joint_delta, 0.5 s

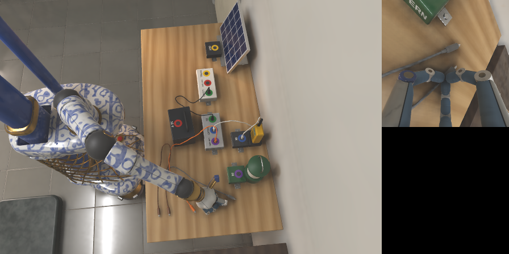R joints 57 59 26 74 -16 18 42, 627 -424 807, 56 -18 -81, 13 -94 30, 5, tips 0 -11 132, 9 5 131, -9 6 133. Torso joints 476. Base. Camera 519 -564 2034, 2 38 -93, 100 -10 -2

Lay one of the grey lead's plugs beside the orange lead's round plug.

R462423434531480515606495t500505497i496498498m506496496 B500500500
